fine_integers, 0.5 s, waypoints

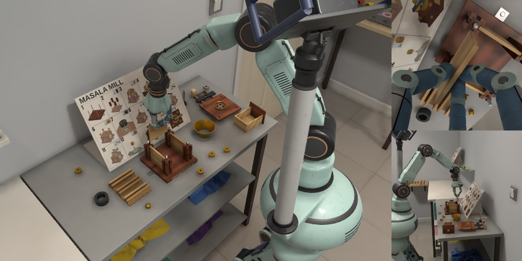R 469 217 167, 8 -1 -100, -100 0 -8, 4, tips 0 -12 147, 7 6 145, -7 6 145. Base. Camera -310 814 1049, 51 -52 -68, -70 -71 2
46883,21722,16726,-21923,21853,-976,417,0,-1236,14660,711,560,14528,-676,571,14531,0,0,0

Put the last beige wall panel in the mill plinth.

46922,21732,15203,-21941,21865,-1186,0,0,-601,14378,340,167,14302,-376,70,14231,3,-1,0
